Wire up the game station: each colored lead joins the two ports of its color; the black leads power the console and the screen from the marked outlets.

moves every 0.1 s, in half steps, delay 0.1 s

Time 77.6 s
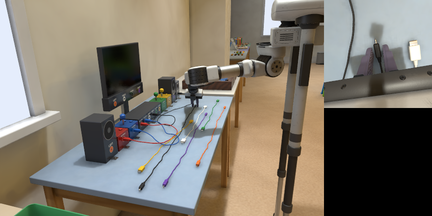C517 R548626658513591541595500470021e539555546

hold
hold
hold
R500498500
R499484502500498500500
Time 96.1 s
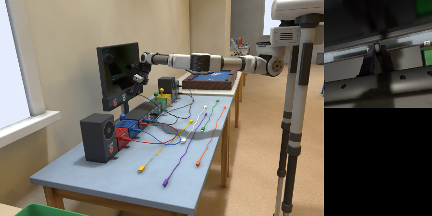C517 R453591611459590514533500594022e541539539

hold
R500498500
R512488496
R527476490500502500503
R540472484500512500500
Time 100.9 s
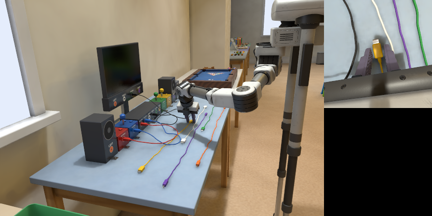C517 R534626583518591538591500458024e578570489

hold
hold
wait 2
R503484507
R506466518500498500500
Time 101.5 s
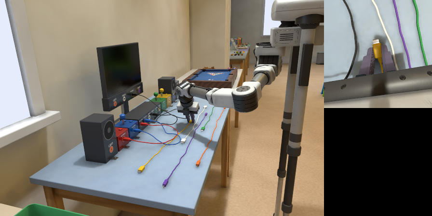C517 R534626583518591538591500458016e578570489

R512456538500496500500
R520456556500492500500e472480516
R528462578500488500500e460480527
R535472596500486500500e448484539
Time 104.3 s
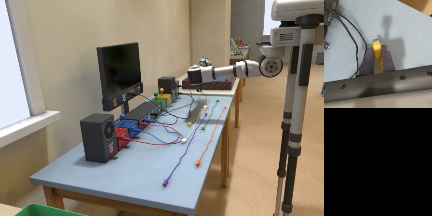C517 R557610695485591540593500537016e542562587

R435500433500460500500
R435500433499462502500
R437500434498462499500
R437502434498460499500e494498452
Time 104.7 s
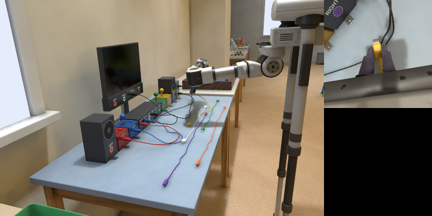C517 R544610681474590534579500561016e540561575

R434504435500460500500e496498453
R432506438500460500500e498500461
R431512444500460500500e499506462
R428518452500462500500
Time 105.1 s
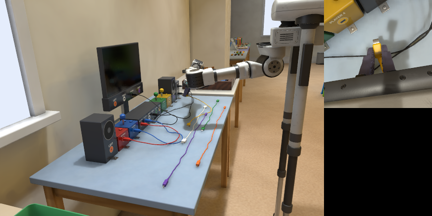C517 R530611668466591525558499581016e539562565

R434526467499466502500
R445532483499470502500
R460528497500478500500
R475520503500486500500
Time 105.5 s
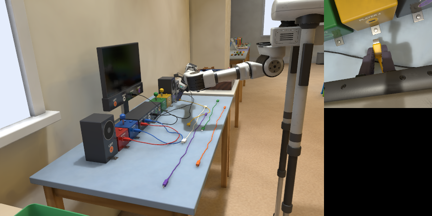C517 R518616662461591516537500593016e539564562

R488510504500492500500
hold
hold
hold
R492496509
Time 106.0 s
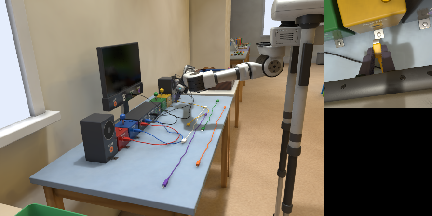C517 R515618662460591514532500595016e540566564

R481494519e499488518
R477494519
R477496514
R479498508
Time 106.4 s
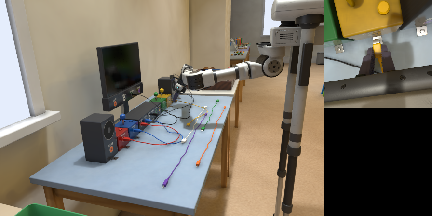C517 R512617665460591514533500595016e539564567

R482500506
R484500507501500503500
R480498506
R473498510501500505500
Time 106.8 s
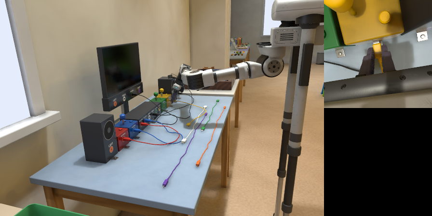C517 R509618666461591513532500595016e540564569

R470498510503500507500
hold
hold
R485498505504500505500
R493498503
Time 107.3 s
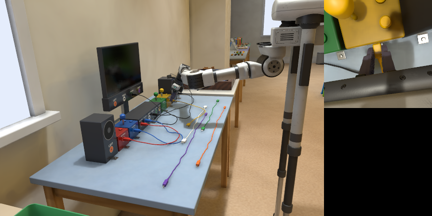C517 R508618667461591513533501595016e540564570

R500498500503500502500
R504498498
R505498499500500500500
hold
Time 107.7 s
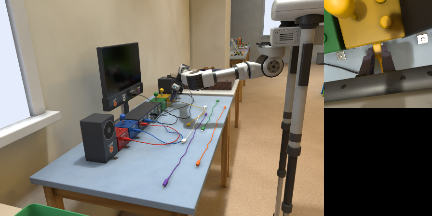C517 R508618667460591514533500595016e540565569

hold
R505498499500500500512
hold
hold
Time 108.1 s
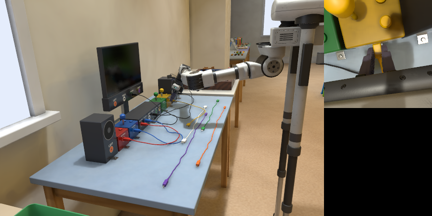C517 R508618667460591514533500595017e540565569

hold
R501498498
R510488495e497486493
R521474489
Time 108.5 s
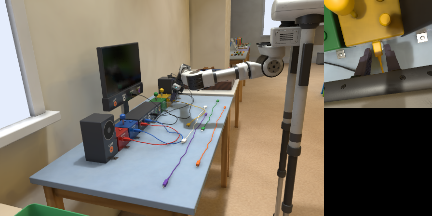C517 R509617666460591514533500595028e540565569

R531464476500490500500
R534462462498478499497
R531466444500468500500
R528472430500462500500
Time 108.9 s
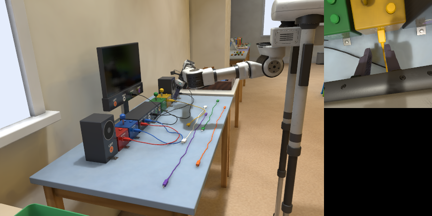C517 R515610661459591510523500597028e539562566

R524482418500460500500e500496458
R520490416498460499500e500494453
R517494414498460499500e499476451
R515498413499460497500e500454446
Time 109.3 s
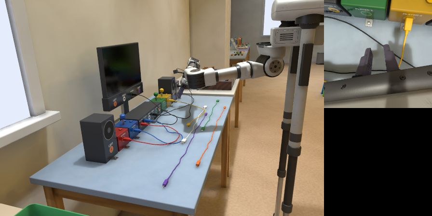C517 R520606644457590498495500600025e539561557

R512498411500458500500e502436447
R512500411500458500500e505440449
R513500412498460499500
R512498414499460497500e512452449
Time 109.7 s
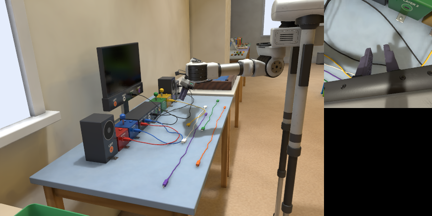C517 R523606626460590486467499594025e539550546

R514500415499460497500e514444446
R512498414500460500500e519438446
R515504413500460500500e521468445
R512498414500460500500e522478443
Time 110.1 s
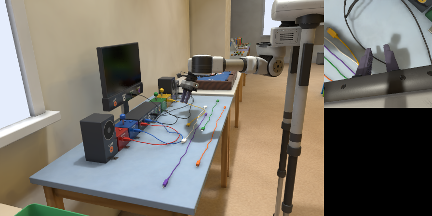C517 R525606608465591476441499581025e542541535

R513504412498460499500e525472447
R512510414498460499500e527468448
R511516416498462499500e528484447
R511524420500462500500e527502448
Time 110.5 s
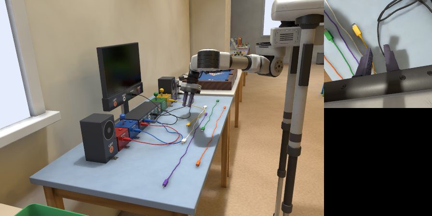C517 R528607590474591467421500561025e547535523

R509530431500464500500
R507534446500470500500
R504528463500478500500
R503522476500486500500
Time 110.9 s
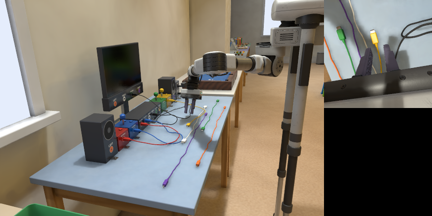C517 R530613577482591462409499541025e552537514

R503510488500492500500
hold
R499500502
hold
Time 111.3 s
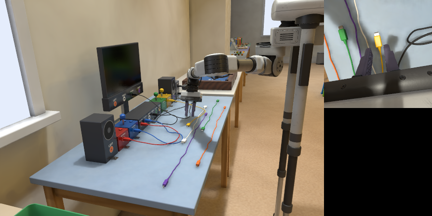C517 R530615575484591461407499536025e553539512

R498504499
R497516493
R494532487
R493542481
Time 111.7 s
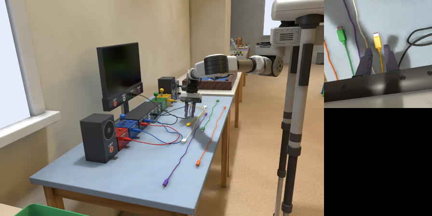C517 R530617574484591461407499536025e553539512

R493542481
R493534484e503510495
R496526488
R497514493
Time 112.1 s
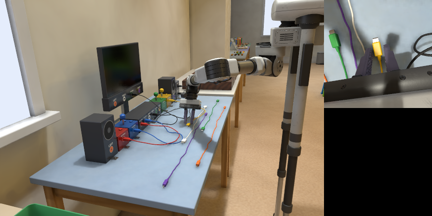C517 R528625570484591461407500536025e554543510

R499506497
hold
R500502500498500499475
hold
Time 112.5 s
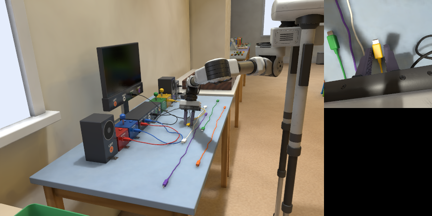C517 R528626570484591461407500536025e554544509

hold
hold
hold
hold
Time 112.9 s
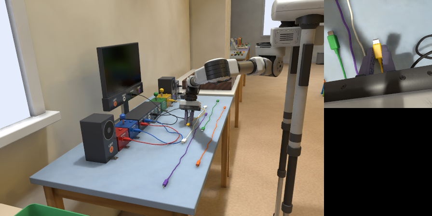C517 R528626570485590460407500536016e554544510

R500498500
R499486502502502501500
R500472504502506501500
R498462508500516500500
R496458511498524499500
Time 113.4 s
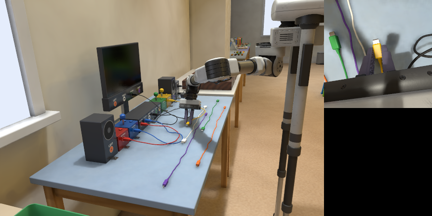C517 R528624570484591461407500538016e555542509

R493456519498532499500e502462504
R490454529500538500500
R486458538500540500500
R483466544500538500500
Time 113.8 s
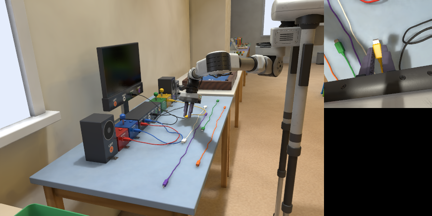C517 R527615574476590465418500557016e555535510

R480476549500538500500
R479482550500538500500e488484523
R480488553500540500500
R479492555500540500500
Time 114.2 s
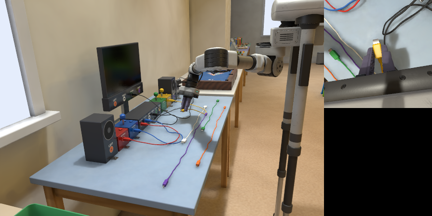C517 R523609584468591473437501577016e553532514

R477498554502540501500
R477500554502538501500
R475502553500538500500e488500521
R474504554500538500500e488500521
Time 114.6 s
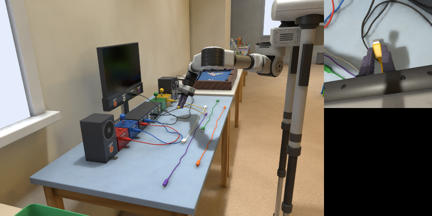C517 R518608595461591483461500592016e551532518

R472506551500540500500e490504517
R470510550500540500500e490510517
R468514546500538500500e491512511
R464518544502538501500e492514514
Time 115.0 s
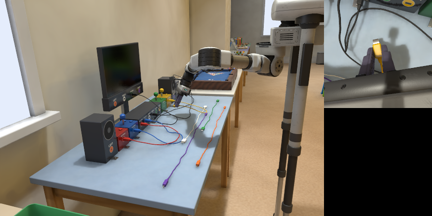C517 R512609606458591494488501599016e548533523

R463522538502538501500
R463524531500538500500
R465526523500536500500
R469524516500530500500
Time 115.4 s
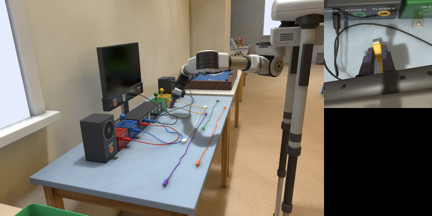C517 R505614614458591506516500599016e546537525

R478520510502522501500
R484512507502514501500
R492506502500508500500
hold
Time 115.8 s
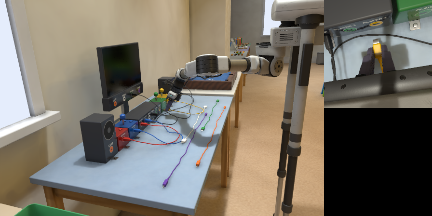C517 R500618616460590514532500595016e546540525

hold
hold
R489496510
R480494518502500501500e492494521
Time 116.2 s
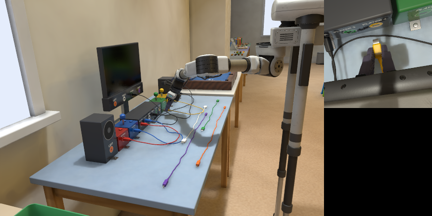C517 R499618616460591514534500594016e546540525

R474496519e491496523
R477496514
R481498507
R484500504
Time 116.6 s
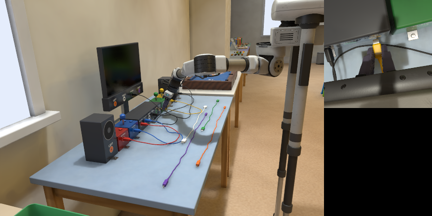C517 R494617620460590515534500594016e544540528

R482500506501500503500
R479498508
R473498510501500505500
R470498510502500508500
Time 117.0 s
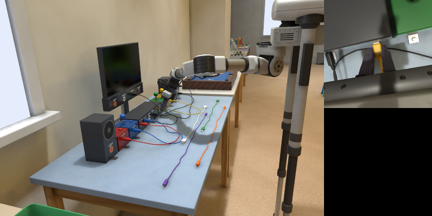C517 R493617620461591514534500594016e544541530

R474498508
R480498506503500507500
R485498505
R492498502502500504500
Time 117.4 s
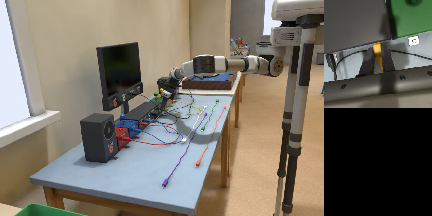C517 R492618621460591514533500594016e544541531

R498498499
R504498498502500501500
hold
hold
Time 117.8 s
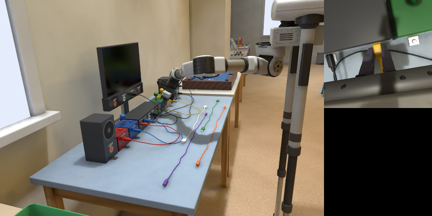C517 R492618621459590515533500594016e544542530

R504498498500500500512
hold
hold
hold
hold
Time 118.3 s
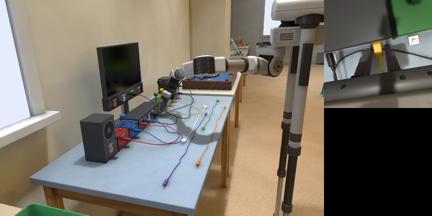C517 R492617620459590515533500594028e544542529

hold
R503498499
R514488497e504484493
R526476492500502500500
R536468491500512500500
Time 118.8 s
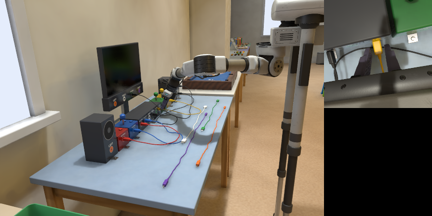C517 R494616620459590515533500594028e544540529

R542466493498524499500
R549466499498534499500
R556470504500538500500e520476467
R562476509500540500500
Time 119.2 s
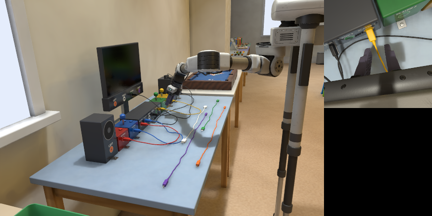C517 R503609619463590521550500587028e547536523

R564478513500540500500
R564486518501540498500
R562490521501540498500
R563494524498540499500e503496495
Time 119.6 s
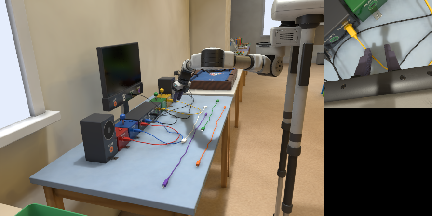C517 R516605622470590531573500569028e551533518

R563496527498540499500e500496500
R563496527500542500500e499498506
R563498527500542500500
R562500528500540500500
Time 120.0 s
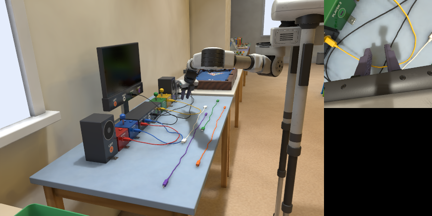C517 R529604627481590538590500545028e551533517

R562502528501540498500
R562504528501540498500
R561506527500540500500e489508519
R562510528498540499500e485506528
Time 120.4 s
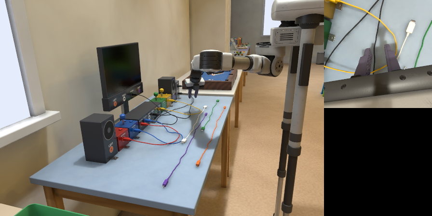C517 R542604633493590542599500517028e549535519

R561516527498540499500
R556524527500540500500
R553530525500540500500
R545534522500536500500
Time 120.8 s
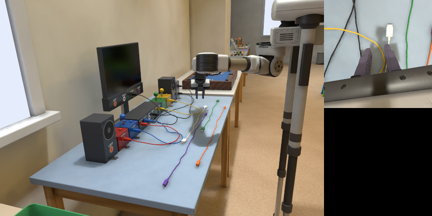C517 R555608639505591542599500488028e546538525

R534534518500530500500
R521528512500522500500e491516523
R514520508500516500500
R505510503
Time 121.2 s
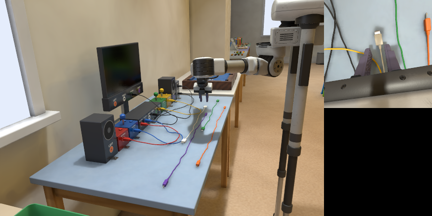C517 R561614642513591540595500469028e543543531

hold
R500500500500500500500
hold
R501502503
R502516508
